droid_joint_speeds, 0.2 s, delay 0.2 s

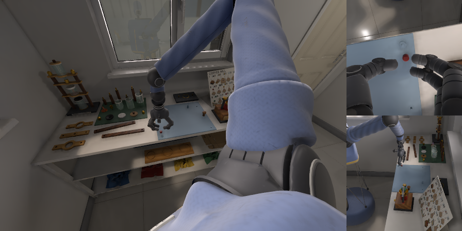R joints -44 137 25 131 -48 7 112, 569 -337 49, 0 0 -100, 66 75 0, 25, tips 0 -25 158, 15 23 160, -15 23 160. Torso joints 583. Base. Camera 119 -61 627, 57 -48 -66, -65 -76 0

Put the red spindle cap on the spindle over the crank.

[-0.17, 0.01, -0.02, -0.06, 0.07, -0.13, -0.04, 0.83, 0.000, 0.000, 0.000, 0.000, 0.000, 0.000, 0.000, 0.000, 0.000, 0.001, 0.000, 0.000, 0.00]
